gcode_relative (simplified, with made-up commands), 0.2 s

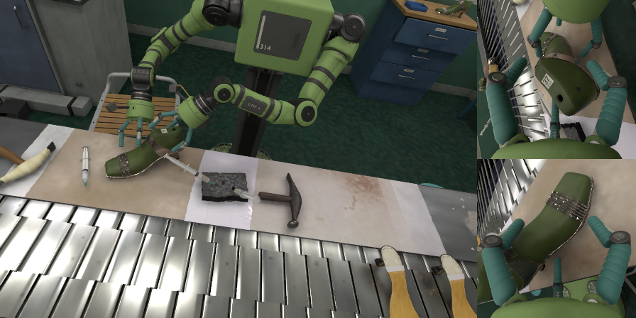R 437 -384 47, 77 12 -63, -4 -97 -23, 102. L 423 -304 109, 34 -67 -66, -92 -10 -38, 98. Camera 1002 -110 710, -67 5 -74, -10 98 16

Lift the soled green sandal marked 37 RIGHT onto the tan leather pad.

T1 G91 G1 X-13.8 Y-5.9 Z12.3
T2 G91 G1 X-5.4 Y12.3 Z21.4
